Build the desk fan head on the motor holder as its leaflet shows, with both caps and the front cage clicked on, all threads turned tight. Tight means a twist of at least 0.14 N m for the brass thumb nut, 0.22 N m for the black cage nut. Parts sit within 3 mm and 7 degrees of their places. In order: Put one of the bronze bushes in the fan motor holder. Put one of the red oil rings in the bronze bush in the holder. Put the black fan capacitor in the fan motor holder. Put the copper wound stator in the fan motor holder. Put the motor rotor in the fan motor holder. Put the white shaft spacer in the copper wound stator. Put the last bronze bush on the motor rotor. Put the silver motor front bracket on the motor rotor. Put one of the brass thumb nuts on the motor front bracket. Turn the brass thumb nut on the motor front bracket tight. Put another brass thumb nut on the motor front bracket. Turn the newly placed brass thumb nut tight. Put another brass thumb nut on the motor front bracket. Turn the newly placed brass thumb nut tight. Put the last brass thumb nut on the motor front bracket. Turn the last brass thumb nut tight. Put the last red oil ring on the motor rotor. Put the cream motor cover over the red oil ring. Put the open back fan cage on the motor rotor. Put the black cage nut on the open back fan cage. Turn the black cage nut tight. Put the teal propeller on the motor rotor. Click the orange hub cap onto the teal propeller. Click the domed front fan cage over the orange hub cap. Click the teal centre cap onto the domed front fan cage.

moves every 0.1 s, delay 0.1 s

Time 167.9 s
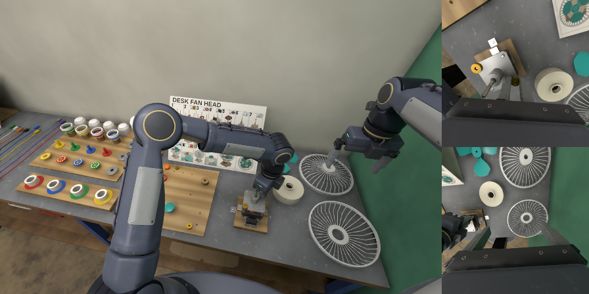C546 R595613339500600500598500480110e581541262 L541656343500600500572500569018e469569329

L499499498500557500500
L499499498500556500500e494515511
L499499498500556500500
L499499498499558500500
L498499498499557500500e495515509
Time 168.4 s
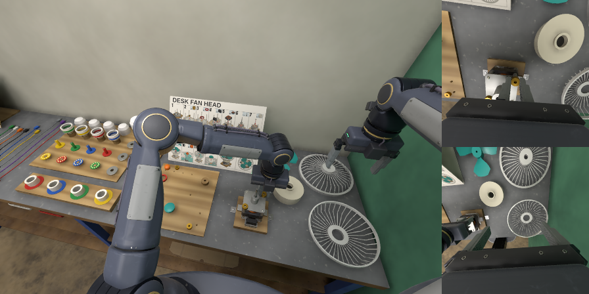C546 R595613339500600500598500480110e581541262 L541656343500600501596500472018e466576334

L498499498500556500500
L498499498500556500500e496515508
L498499498500556500500
L498499499500557501500e498514507
L498499499500557501500
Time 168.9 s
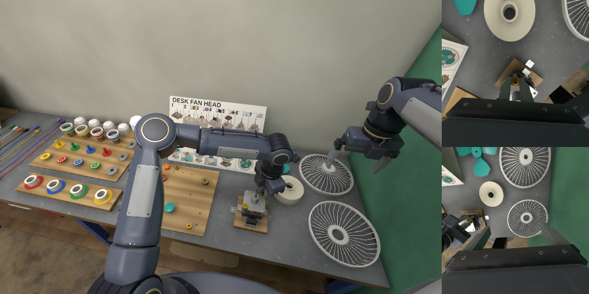C546 R595613339500600500598500480110e581541262 L541656343501600500524500403018e464583338

L498499499500556501500e498514506
L498499499500557501500
L498499499500557500500e499512505
L498499499500556500500
L498499499500556500500e499513505
